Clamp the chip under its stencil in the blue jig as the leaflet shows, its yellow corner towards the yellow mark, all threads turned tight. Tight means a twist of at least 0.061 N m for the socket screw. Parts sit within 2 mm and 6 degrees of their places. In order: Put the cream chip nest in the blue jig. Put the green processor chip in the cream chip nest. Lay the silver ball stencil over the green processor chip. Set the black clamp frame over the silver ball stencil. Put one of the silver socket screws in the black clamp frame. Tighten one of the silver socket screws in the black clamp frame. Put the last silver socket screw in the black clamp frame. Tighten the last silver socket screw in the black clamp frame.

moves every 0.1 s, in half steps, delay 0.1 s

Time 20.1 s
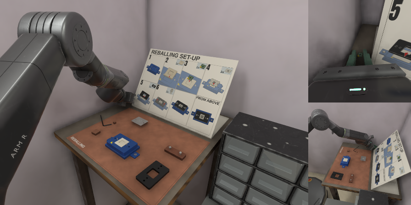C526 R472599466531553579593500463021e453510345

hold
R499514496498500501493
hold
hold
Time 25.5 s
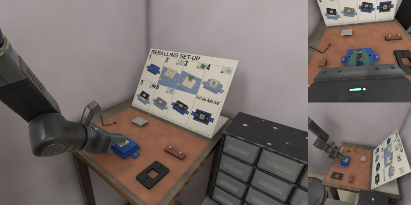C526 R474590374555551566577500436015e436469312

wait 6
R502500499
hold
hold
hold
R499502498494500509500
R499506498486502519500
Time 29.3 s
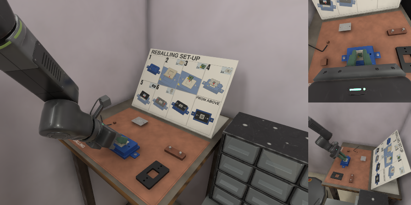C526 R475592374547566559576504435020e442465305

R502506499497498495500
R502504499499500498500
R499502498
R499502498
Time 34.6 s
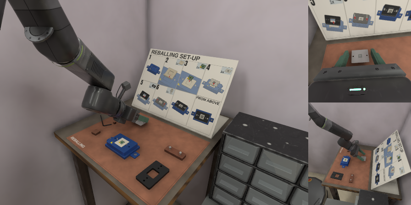C526 R487594413553560560575500434068e450481325

R499506498
R501504497
hold
hold
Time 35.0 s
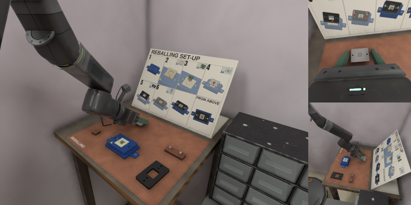C526 R487596413553560560575500434068e450482326

hold
R499498498500500500486
hold
hold
hold
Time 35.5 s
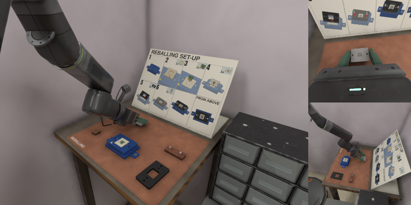C526 R487597413553560560575500434058e450482326

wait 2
R501484497
R497470492
R489458466
R480456437500498500500
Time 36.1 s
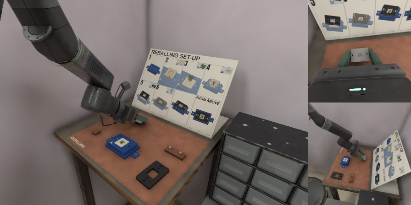C526 R486593412553560560575500434057e449480324

R473470412
R470490400
R469498396500500500500
R468500398500498500500
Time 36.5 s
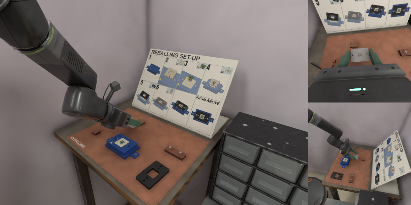C526 R480588393552560561576500435057e445470313

R475502411
R480504430
R488512457
R495516482
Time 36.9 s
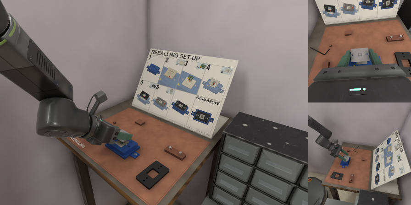C526 R475588375551560561576501436057e440465305

R498512494
hold
hold
hold
hold
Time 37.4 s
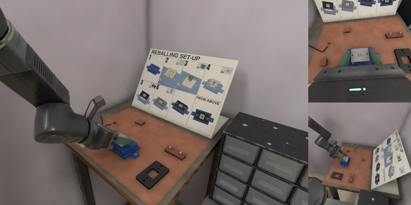C526 R474590374551560561576500435057e439466307

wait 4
R502500499
hold
R502502499
R501504497
hold
R499502498
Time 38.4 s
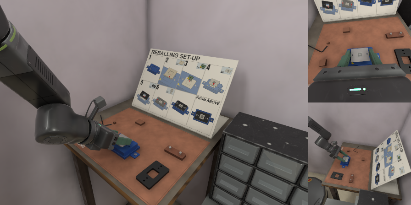C526 R474591374551560561576500435057e439467308

hold
R502502499
R502502499
R501502497
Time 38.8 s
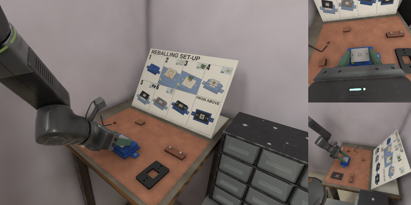C526 R474592374551560561576500435057e439467308

R501502497
hold
hold
R499500498
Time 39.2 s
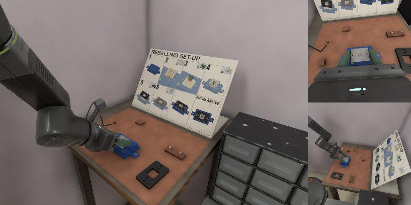C526 R474593374551560561576500435057e439468309

hold
hold
hold
R502500499497500499510
R502500499497500499508
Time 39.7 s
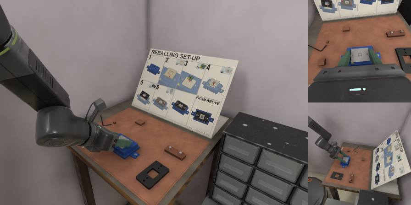C526 R474593374551560561576500435057e439468309

R501498497500500500500
hold
hold
hold
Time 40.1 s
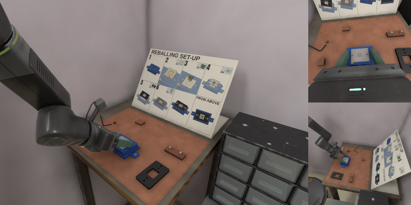C526 R474593374552561560576500435065e439468309

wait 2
R501488497
R506476491500500500504
R529474468
R552480444501502502500
